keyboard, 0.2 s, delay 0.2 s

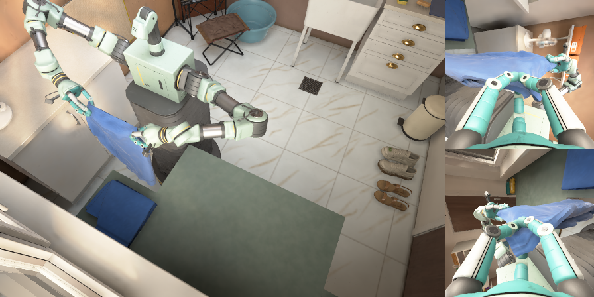R -538 901 681, 66 41 -62, -2 84 54, 0, tips 0 -4 146, 8 -1 147, -4 10 148. L -353 932 582, -89 41 21, -45 -85 -28, 1, tips 0 2 147, 4 -6 148, -12 -9 146. Base. Camera 2183, 0 87 49, 100 0 0

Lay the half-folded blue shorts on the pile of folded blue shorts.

R> d1 w2 z47 L> d2 f1 w1 z41
